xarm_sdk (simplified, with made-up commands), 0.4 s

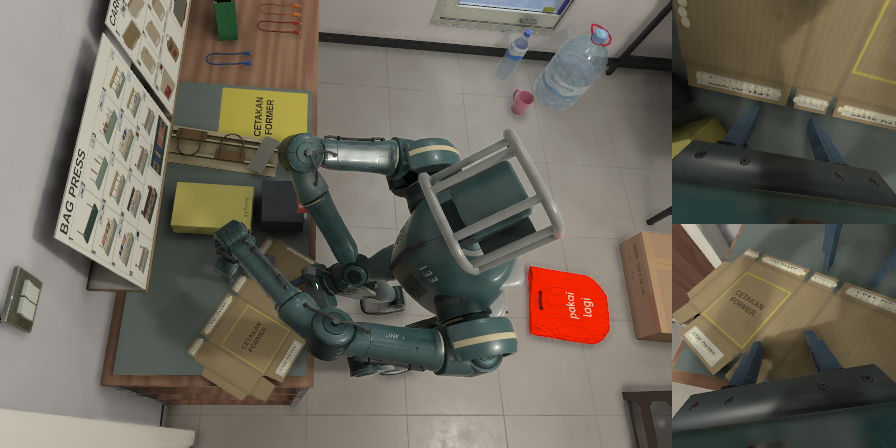R 401 12 26, 76 9 -64, 12 -99 0, 60. L 519 -98 27, 1 -1 -100, 64 77 0, 67. Base. Camera 488 319 1259, -18 -37 -91, -98 18 12
right.set_servo_cartesian([400.7, 12.4, 26.0, -179.9, -50.0, 6.9])
right.set_gripper_position(462)
left.set_servo_cartesian([518.7, -97.5, 27.1, 179.8, 0.7, 140.0])
left.set_gripper_position(514)
base.move(0.0, 0.0, 0.0)

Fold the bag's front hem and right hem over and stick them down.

right.set_servo_cartesian([401.0, 13.0, 18.4, -179.9, -50.2, 6.9])
left.set_servo_cartesian([511.0, -91.1, 21.3, 179.9, 0.7, 140.0])
